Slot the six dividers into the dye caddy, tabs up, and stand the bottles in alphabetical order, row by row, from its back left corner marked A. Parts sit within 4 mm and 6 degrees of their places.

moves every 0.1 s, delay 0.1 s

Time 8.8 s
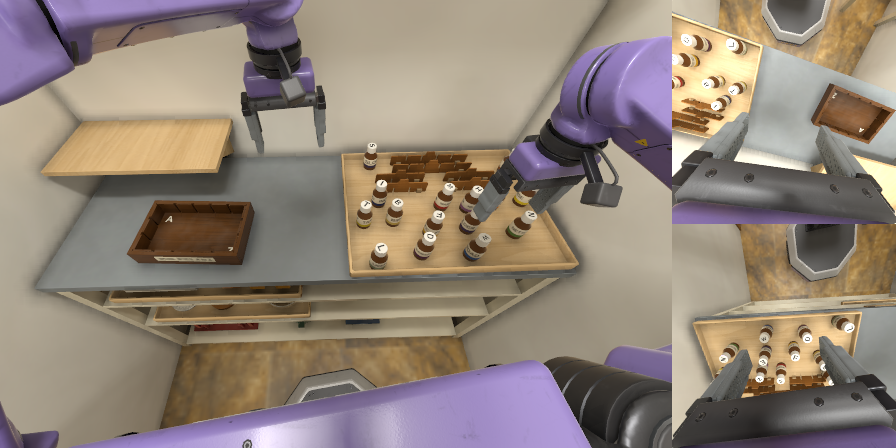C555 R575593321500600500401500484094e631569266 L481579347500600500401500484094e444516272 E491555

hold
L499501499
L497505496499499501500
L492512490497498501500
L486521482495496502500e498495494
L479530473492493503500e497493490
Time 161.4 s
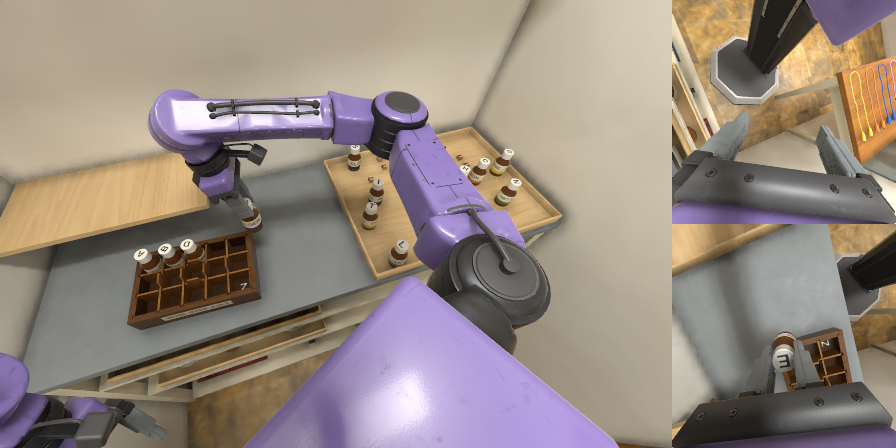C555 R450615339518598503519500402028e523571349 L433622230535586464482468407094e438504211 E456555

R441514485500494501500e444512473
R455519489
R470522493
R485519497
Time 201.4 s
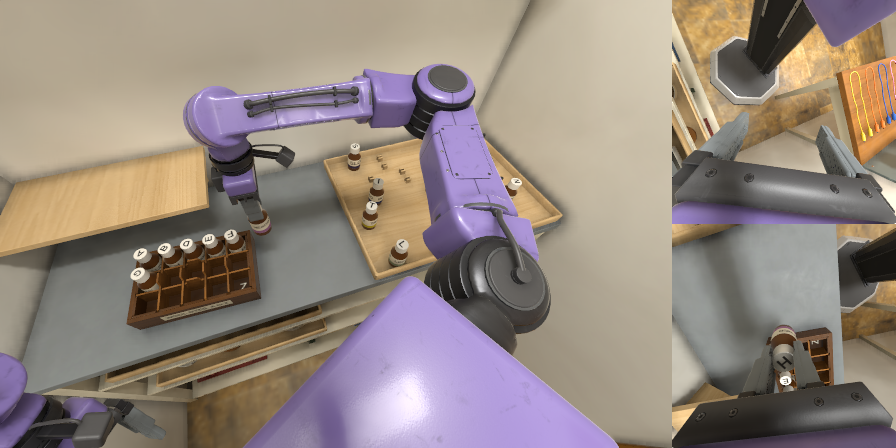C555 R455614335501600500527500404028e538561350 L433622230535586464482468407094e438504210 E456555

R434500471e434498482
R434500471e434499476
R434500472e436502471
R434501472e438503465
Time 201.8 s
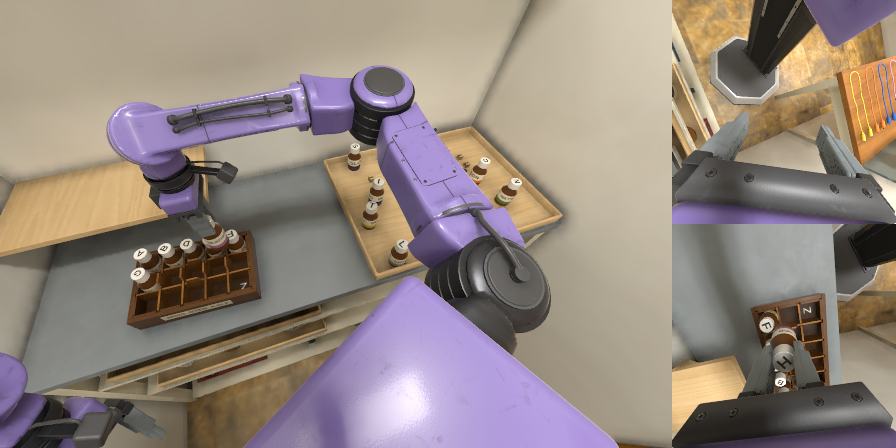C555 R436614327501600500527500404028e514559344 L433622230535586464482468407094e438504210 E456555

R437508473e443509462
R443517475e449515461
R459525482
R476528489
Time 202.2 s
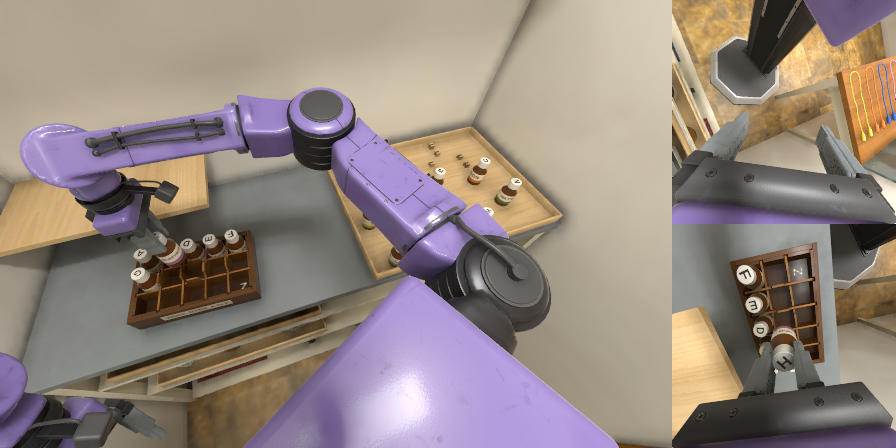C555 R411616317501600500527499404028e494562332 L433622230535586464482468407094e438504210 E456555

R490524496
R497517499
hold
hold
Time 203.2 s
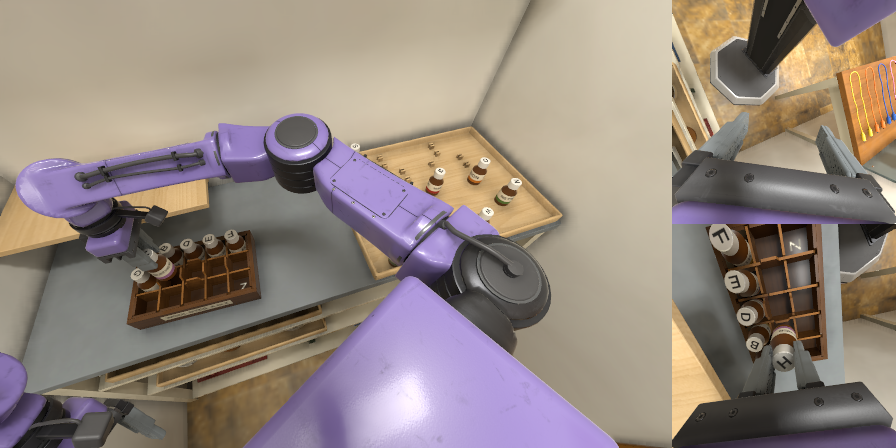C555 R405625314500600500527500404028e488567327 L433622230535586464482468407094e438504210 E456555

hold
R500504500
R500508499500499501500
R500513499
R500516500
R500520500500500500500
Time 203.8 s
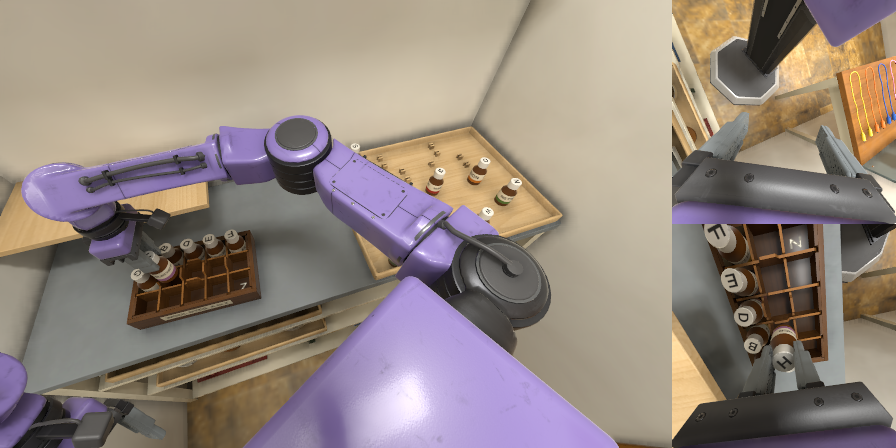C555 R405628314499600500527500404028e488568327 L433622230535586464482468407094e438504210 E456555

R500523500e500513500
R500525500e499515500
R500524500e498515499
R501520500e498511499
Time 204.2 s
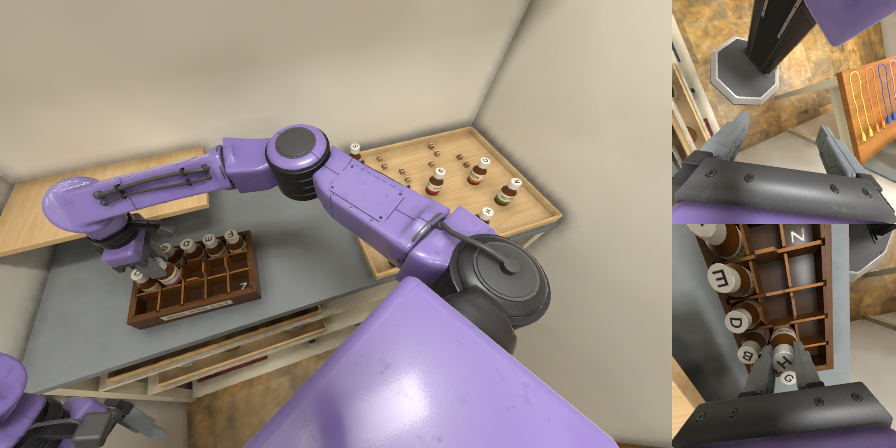C555 R405634314499600500527500404028e488572327 L433622230535586464482468407094e438504210 E456555

R501514500e500507500
Re499503500
R500503500
hold
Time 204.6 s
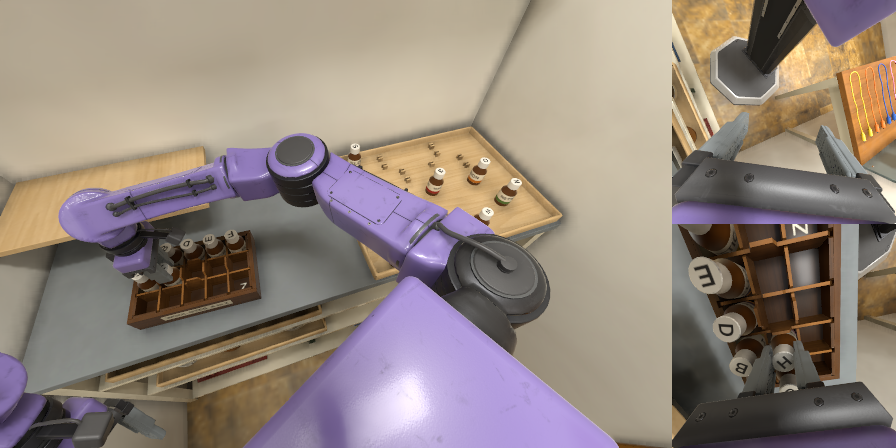C555 R405641314499600500527500404028e488575327 L433622230535586464482468407094e438504211 E456555

hold
R500502500500500500510
R500502500500500500509
hold
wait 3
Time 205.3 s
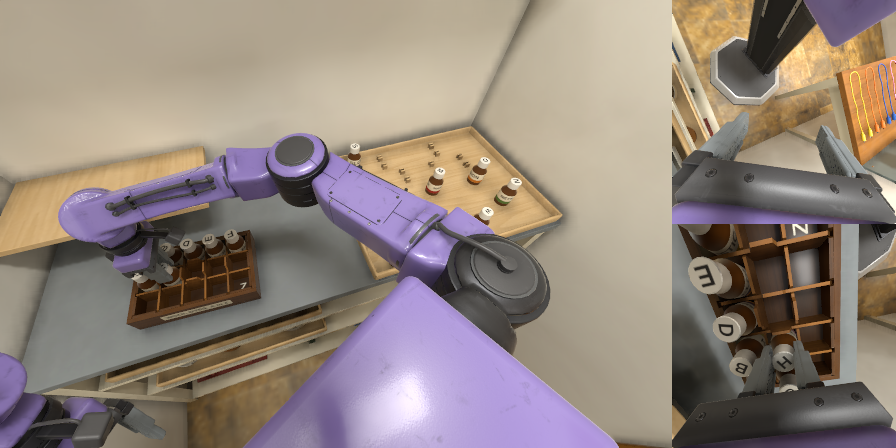C555 R405641314499600500527500404028e487575327 L433622230535586464482468407094e438504211 E456555

R500501500
hold
R500497500
R500486500
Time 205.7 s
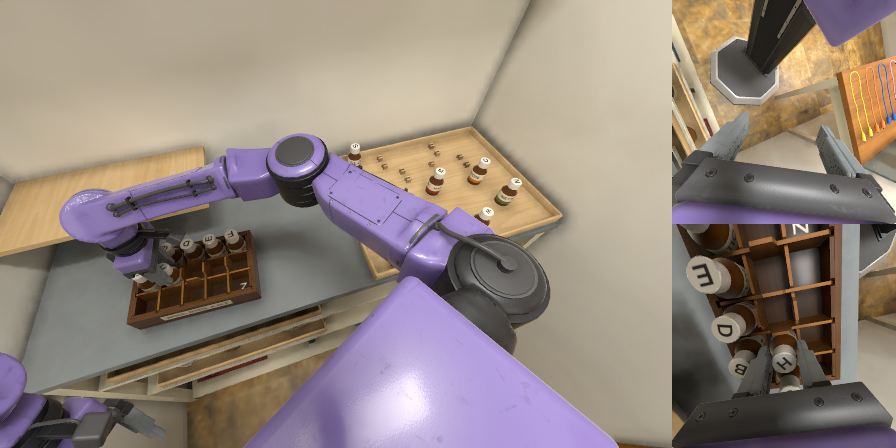C555 R405641314499600500527500404037e488575327 L433622230535586464482468407094e438504210 E456555

R503473501
R517467509e516483517
R534469518500500499500e532482529
R549477527e544486537
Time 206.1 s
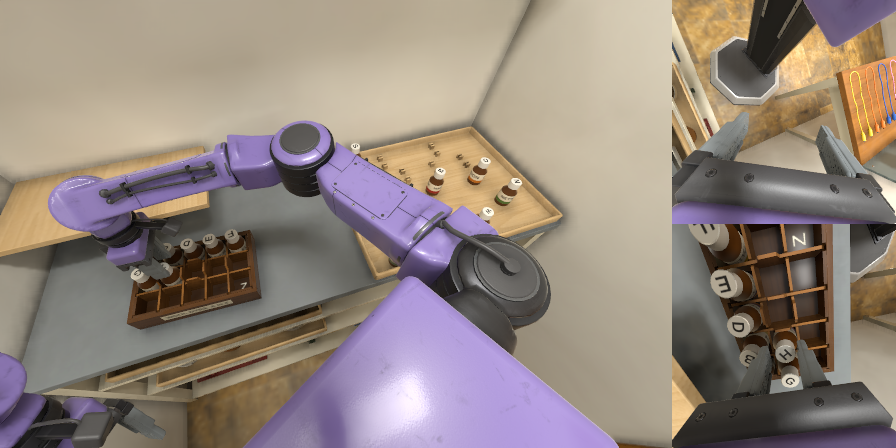C555 R408633315499600500527500404037e490571329 L434622230535586464482468407094e438504211 E456555

R557484531500500498509e549486536
R560491532501500497500e553492533
R561494532501500496500e554493528
R561496532500500496500e555496524
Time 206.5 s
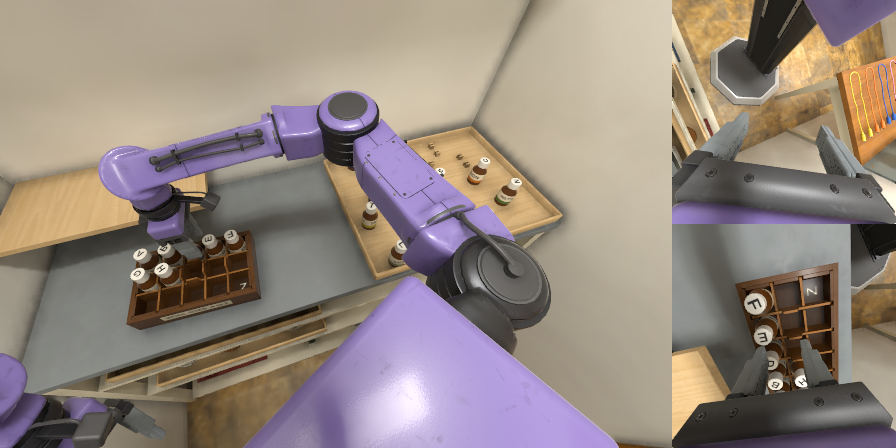C555 R426628325501600501527501404046e506566341 L433622230535586464482468407094e438504210 E456555

R561497532500500496500e557497520
R562498532500500496500e558499516
R562499532501500496500e556498511
R562500533501500496500e556499507
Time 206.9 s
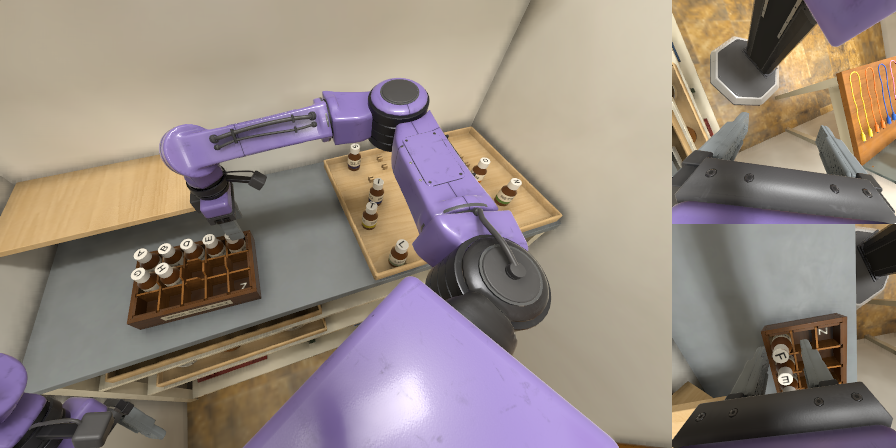C555 R447626337504600502527500404046e525565349 L433622230535586464482468407094e438504210 E456555

R561500532501500496500e558503504
R561500532500500496500
R562500532500500496500
R562501533500500496500
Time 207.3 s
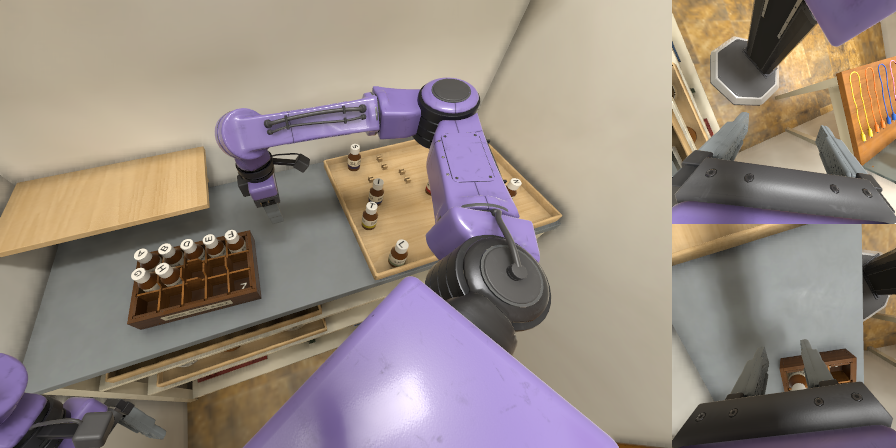C555 R468627348507600503527501404046e545566351 L433622230535586464482468407094e438504211 E456555

R561501532501500496500e554506489
R561501532501500496500e552508486
R561501532501500496500e548510484
R562501533e546510481
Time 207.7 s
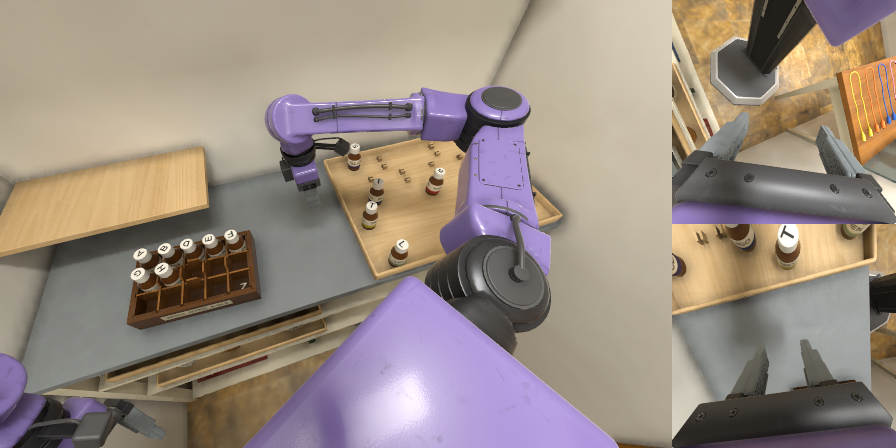C555 R489626359511599503527500404046e564567348 L433622230535586464482468407094e438504210 E456555

R562502533501500496500
R562503533
R561504532501501496500
R559505531
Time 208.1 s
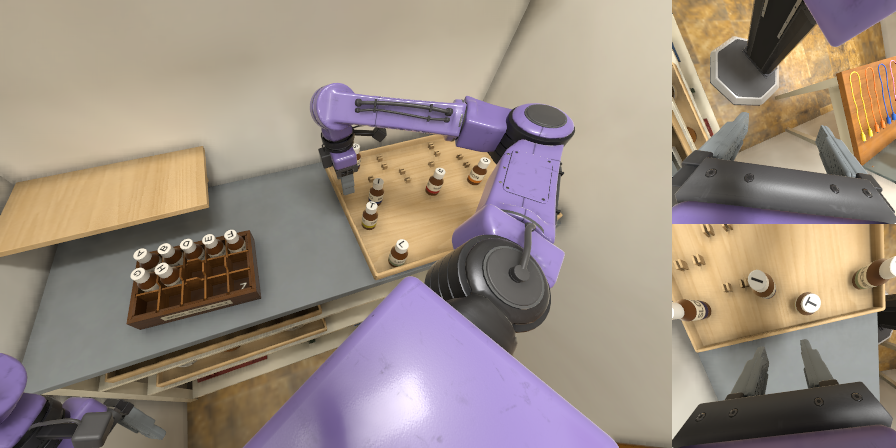C555 R510627370514599504527500404046e579571341 L433622230535586464482468407094e438504210 E456555

R556507529
R546510524500500498500
R534512518
R519511510
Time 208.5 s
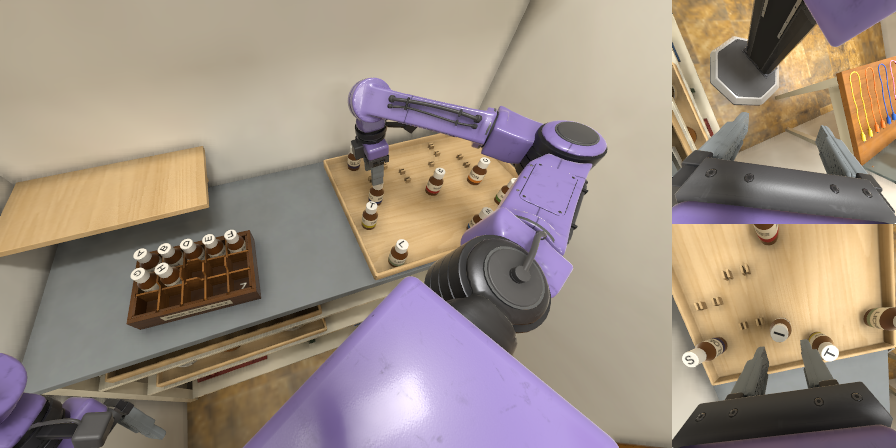C555 R527630380516599504527500404046e589573333 L433622230535586464482468407094e438504210 E456555

R508509504
R502506501
hold
hold
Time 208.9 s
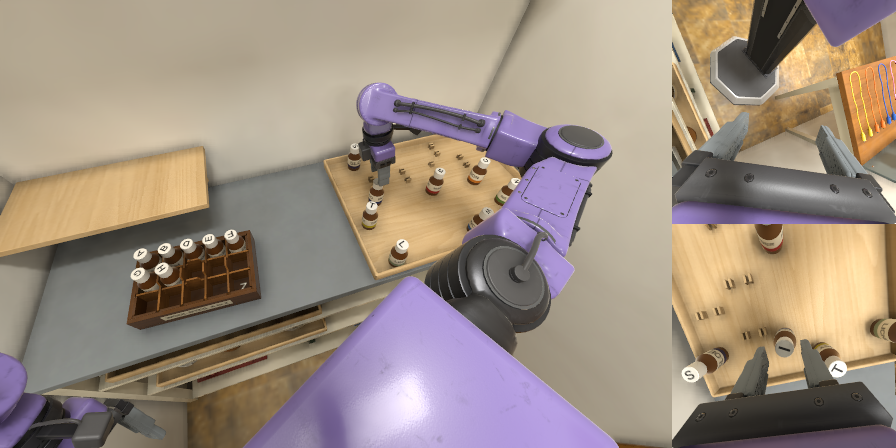C555 R531632381517598504527500404046e591574332 L433622230535586464482468407094e438504210 E456555

hold
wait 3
R500508500
R501516500
R501522500
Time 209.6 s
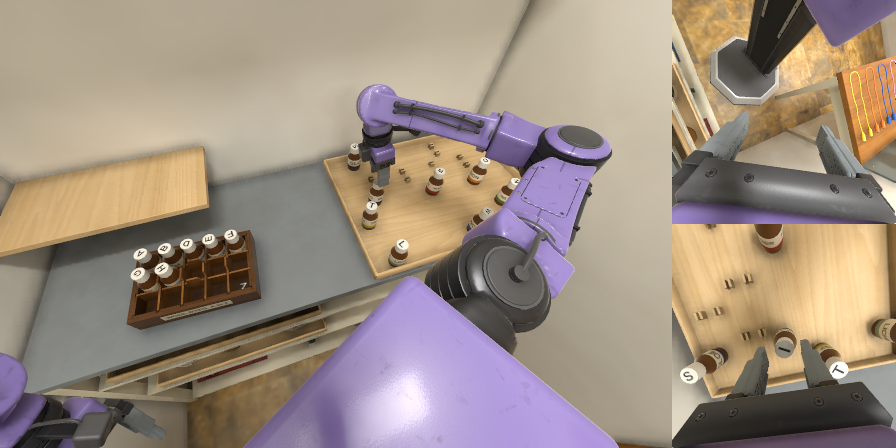C555 R531634381517598504527500404046e591574332 L433622230535586464482468407094e438504210 E456555

R501523500
R500519500
R500513500
hold
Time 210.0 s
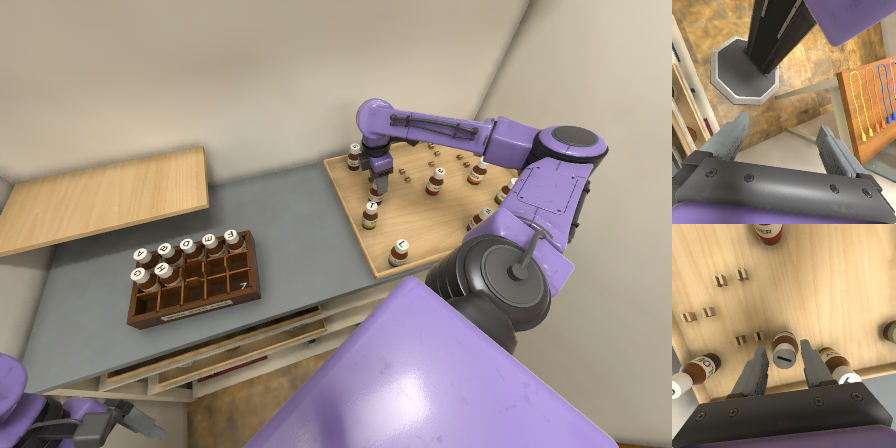C555 R531641381517598504527499404046e590575332 L433622230535586464482468407094e438504210 E456555

hold
hold
R500500500501500500460
R500500500501500500460
R500500500500500500462
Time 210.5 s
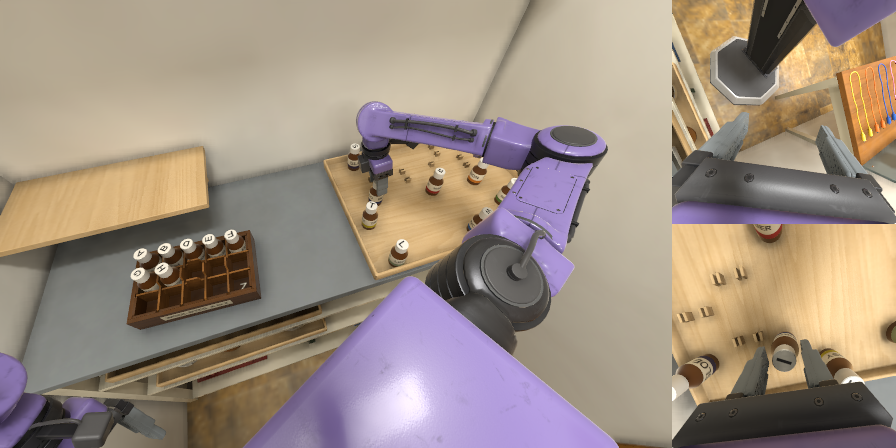C555 R531642382517598505527500404038e590575332 L433622230535586464482468407094e438504210 E456555

hold
hold
hold
R499486499
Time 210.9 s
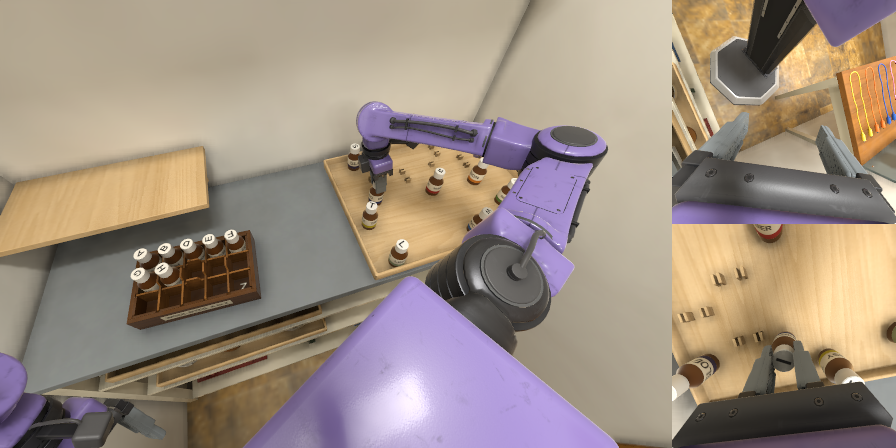C555 R531642382517598505527500404028e590575332 L433622230535586464482468407094e438504210 E456555

R498472499
R491456495
R482449489
R468451482
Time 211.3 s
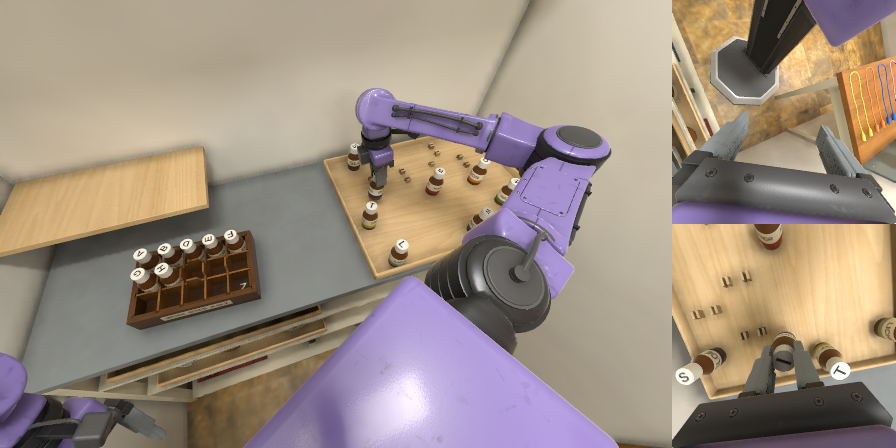C555 R529633381517599505527500404028e591574332 L433622230535586464482468407094e438504210 E456555

R457459476
R449470472
R445477470
R443483468e463488523
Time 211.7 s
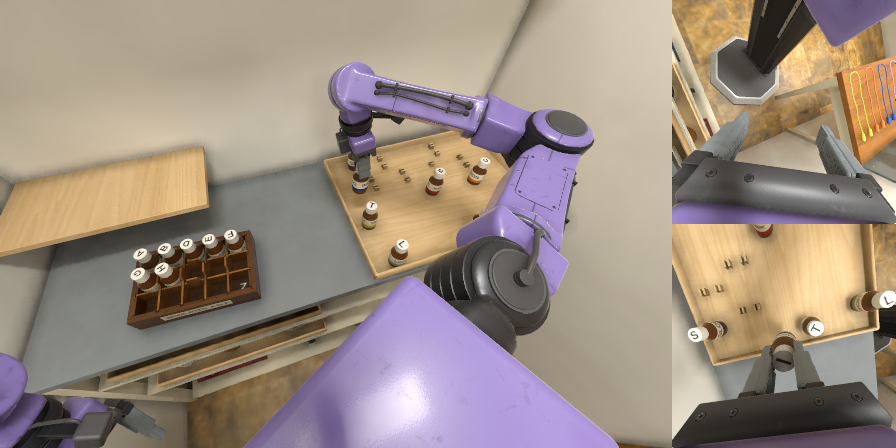C555 R515619372517598505527500404028e585571337 L433622230535586464482468407094e438504210 E456555

R442487467
R442491466
R441493466
R441495466e449486515
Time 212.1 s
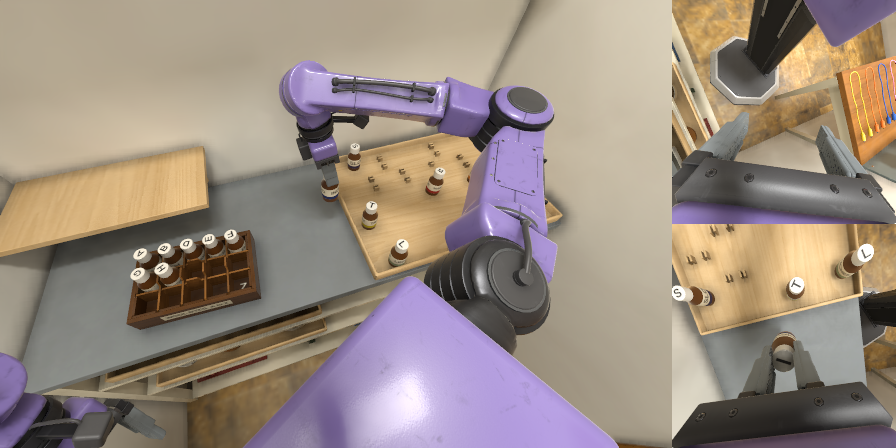C555 R498615363517598505527500404028e571566345 L433622230535586464482468407094e438504210 E456555

R441497466e447487512
R441498467e444490509
R441499467e442490505
R441500467e440492501
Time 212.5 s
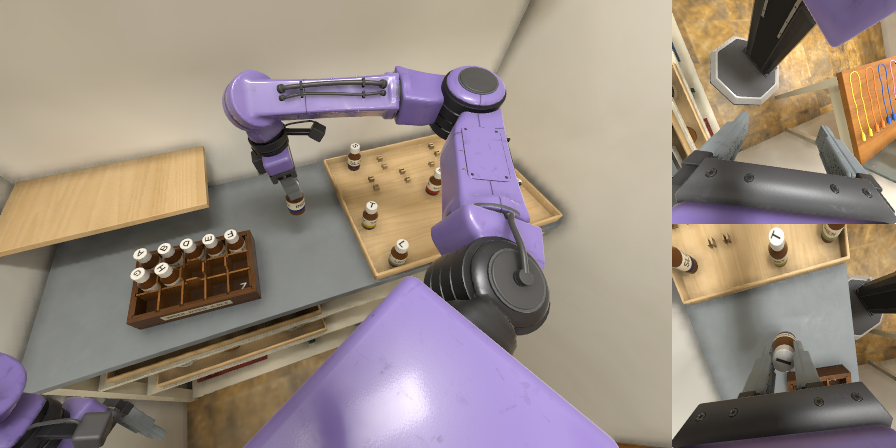C555 R475614350518598505527500404028e552561349 L433622230535586464482468407094e438504210 E456555

R440500466e440494497
R440499466
R440500466
R441500467e440497483
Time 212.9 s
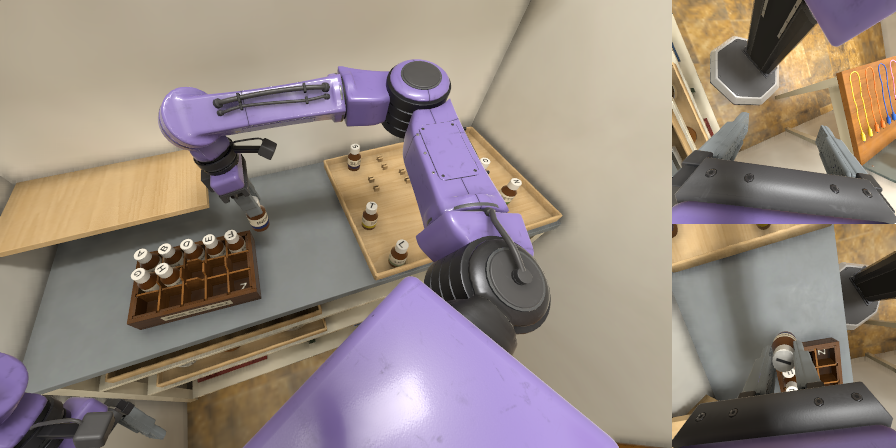C555 R455614338518598505527500404028e531559349 L433622230535586464482468407094e438504211 E456555

R441500467e442500479
R441500467e442502474
R441502467e443503469
R444509469e447508467
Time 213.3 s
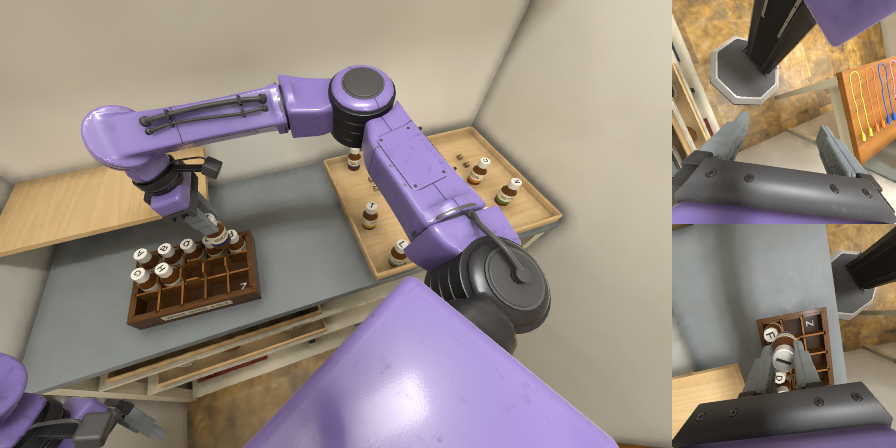C555 R435614327518598504527499404028e510558342 L433622230535586464482468407094e438504210 E456555

R450518472e454514468
R465525481e468517477
R480528489e481518487
R492523497
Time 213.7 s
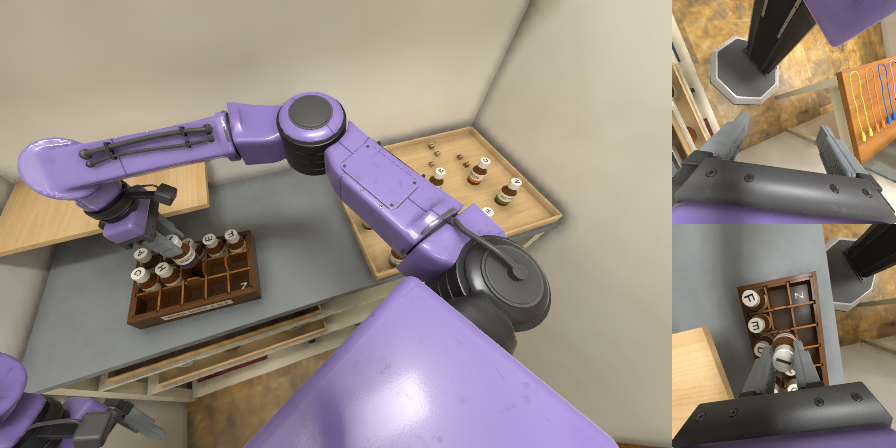C555 R419620318518598504527499404028e493561331 L434622230535586464482468407094e438504211 E456555

R498516500
hold
R500503500
hold
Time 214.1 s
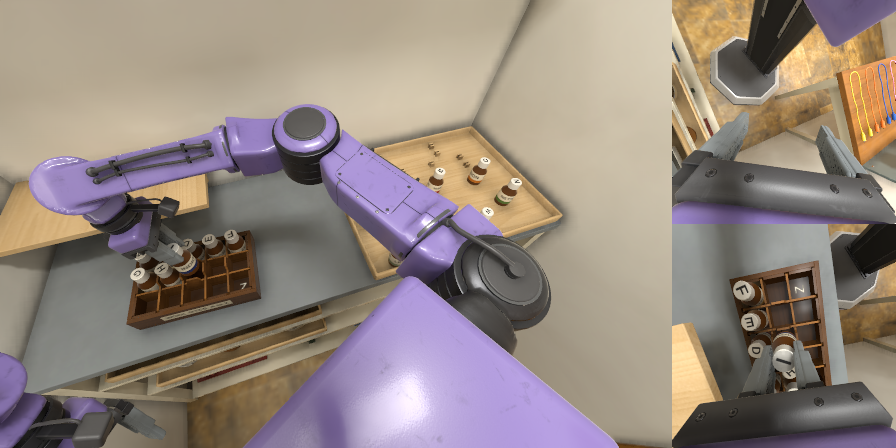C555 R418625317517598504527500404028e491565330 L433622230535586464482468407094e438504210 E456555

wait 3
R500500500
hold
hold
R500504500
R500508500
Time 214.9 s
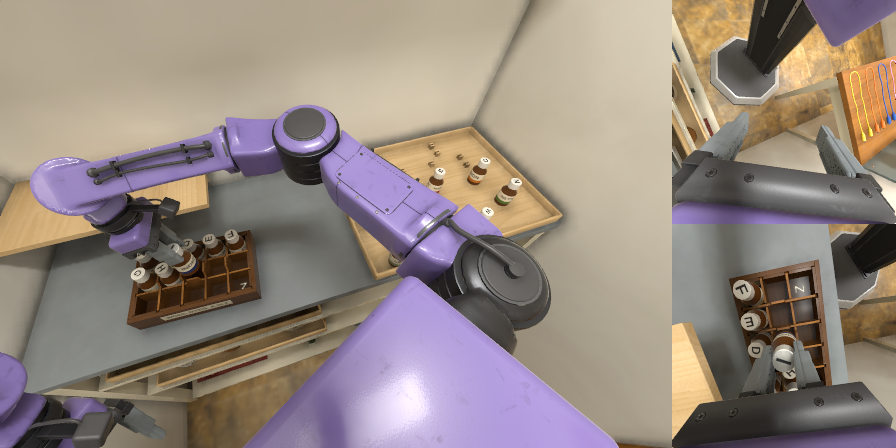C555 R418625318517598505527500404028e491565330 L433622230535586464482468407094e438504210 E456555

R500513500
R500516500
R500520500
R500523500
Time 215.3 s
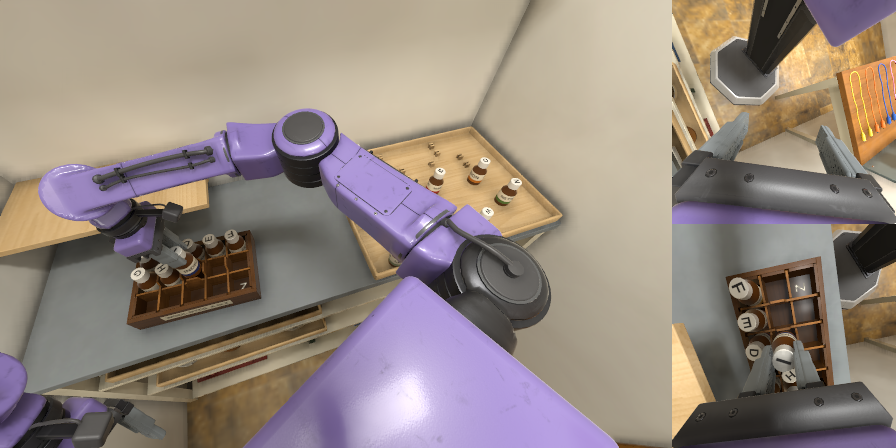C555 R418628318517598505527500404028e491567330 L433622230535586464482468407094e438504210 E456555

R500525500e499515500
R500524500e499516500
R500520500
R500513500
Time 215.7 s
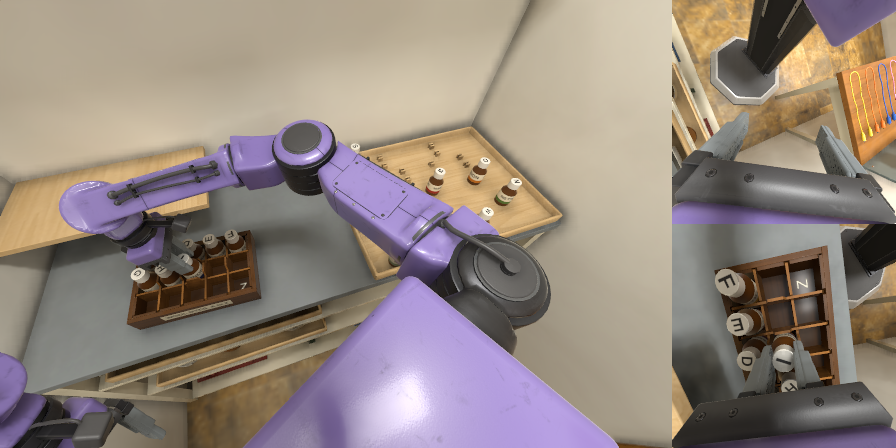C555 R418637318517598505527500404028e490572330 L433622230535586464482468407094e438504210 E456555

R500507500
hold
hold
hold
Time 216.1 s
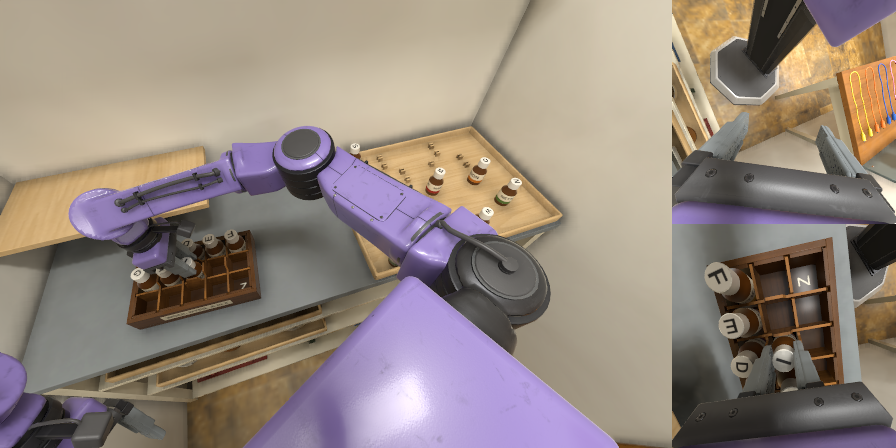C555 R417641318517598505527500404028e490574329 L433622230535586464482468407094e438504210 E456555

R501501500500500500510
R501501500500500500509
hold
R500500500
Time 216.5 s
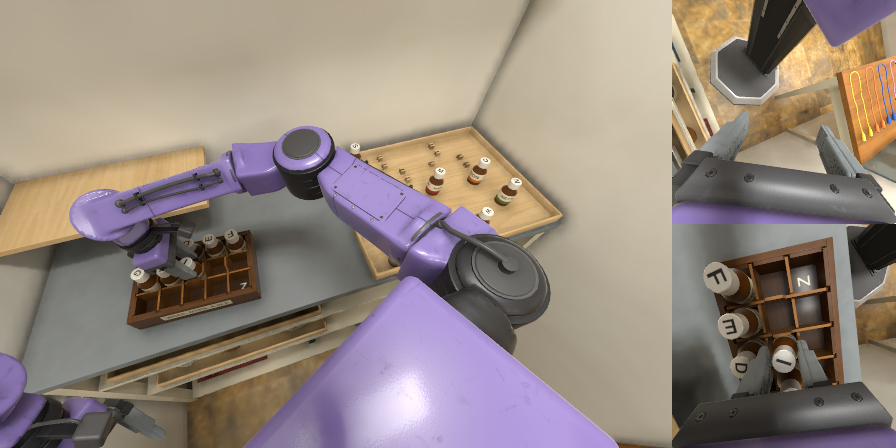C555 R418641317517598505527500404037e490574330 L433622230535586464482468407094e438504210 E456555

R500498500
R500487500
R503474500
R518467502500502500500e517480515
R536469504500505499500e531479525
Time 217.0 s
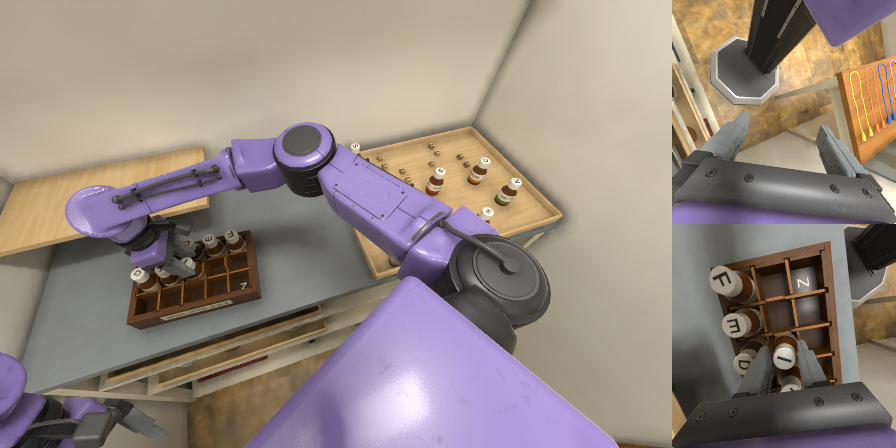C555 R418637317517598505527500404037e491571330 L433622230535586464482468407094e438504210 E456555

R552476506500510498500e543479531
R561484507500515497509e548478530
R565490506500519497500e550481527
R566494505500522496500e553484524
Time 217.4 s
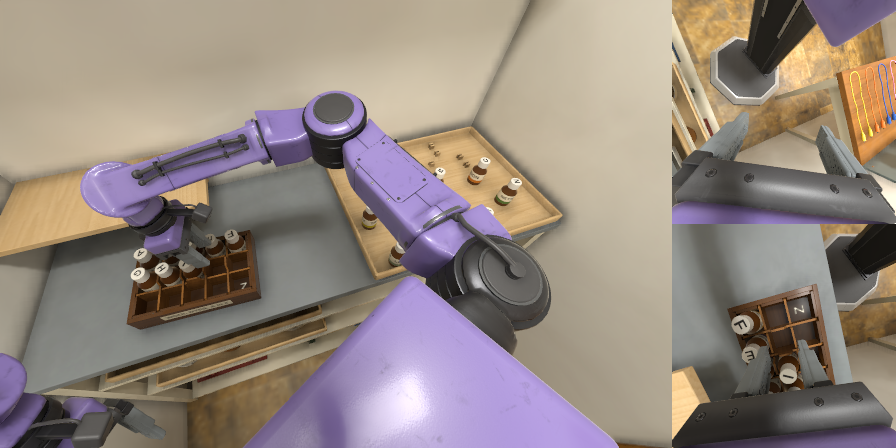C555 R432628319518598504517501402046e503564339 L433622230535586464482468407094e438504210 E456555

R565496505499523496500e554487520
R565497506499523495500e555489516
R565498506499523496500e558492513
R565498505499523496500e560494509
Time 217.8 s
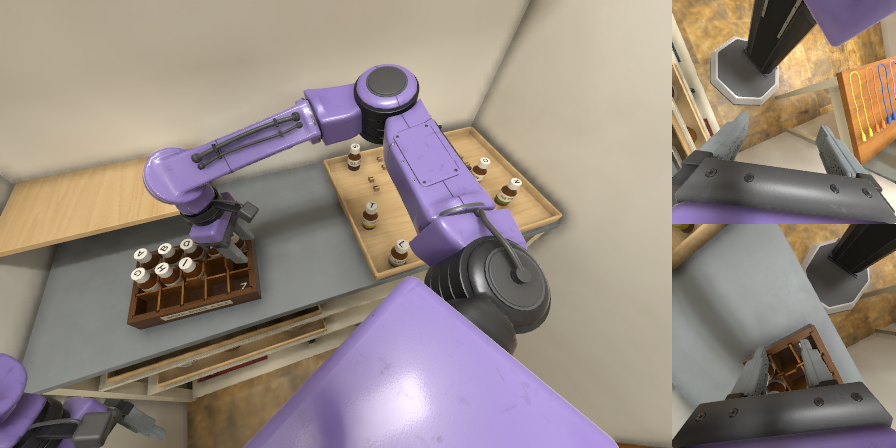C555 R455627322521598499491500400046e522559347 L433622230535586464482468407094e438504211 E456555

R565499505499523496500e564499506
R566499505498523496500
R565499505498522496500
R565500506498522496500
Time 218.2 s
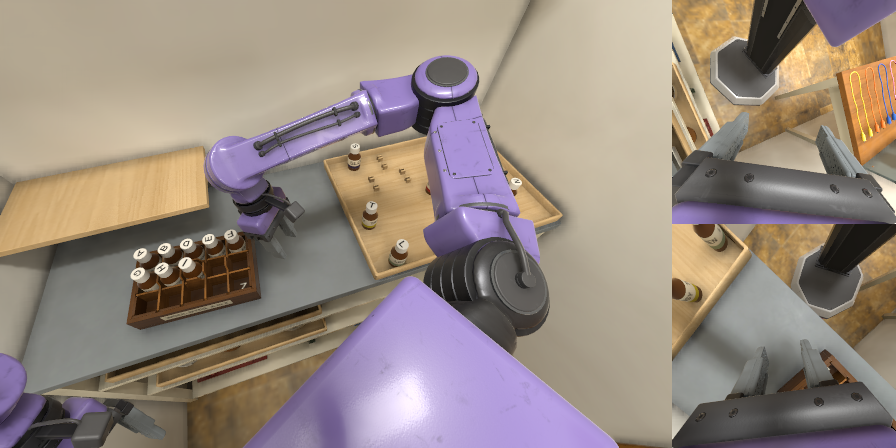C555 R477626324523597492465500406046e544558350 L433622230535586464482468407094e438504210 E456555

R565501506498523496500
R565501505498523496500
R564501505498523496500
R564502504497522496500
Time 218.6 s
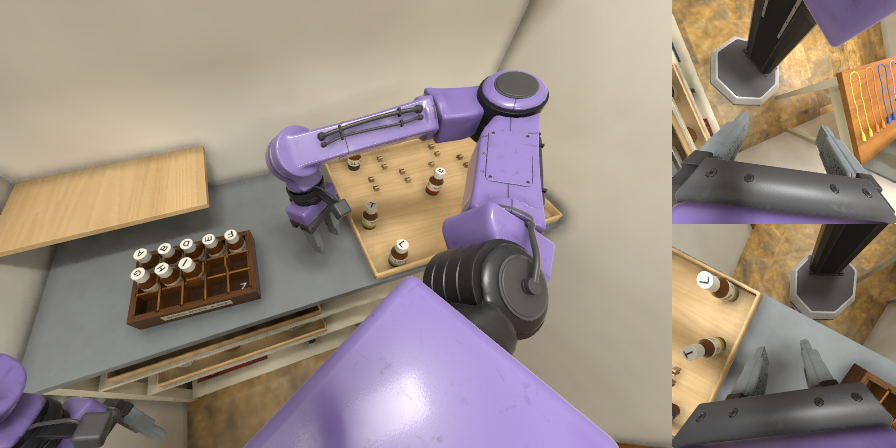C555 R499626326522596483441500419046e569562345 L433622230535586464482468407094e438504210 E456555

R564503505497522497500
R564504505497521497500e560547445
R562505505498518497500
R559507505499515497500
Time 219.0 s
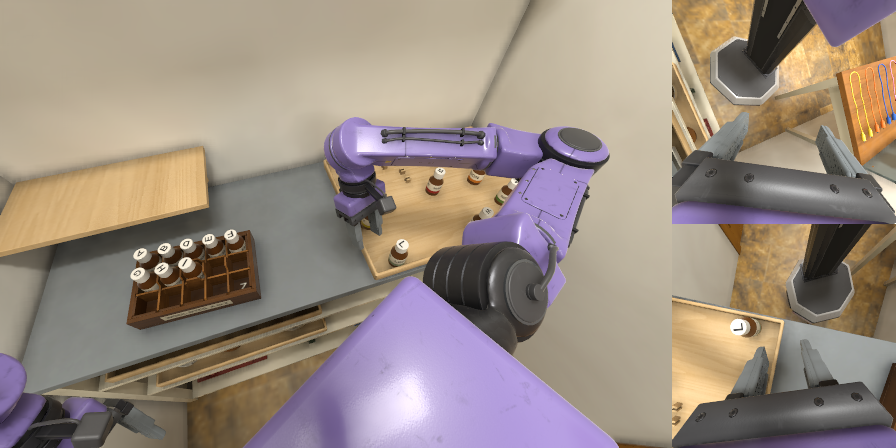C555 R521627328519595474422499437046e593577329 L433622230535586464482468407094e438504210 E456555

R549509504
R536512503500505498500
R521512502
R510510502
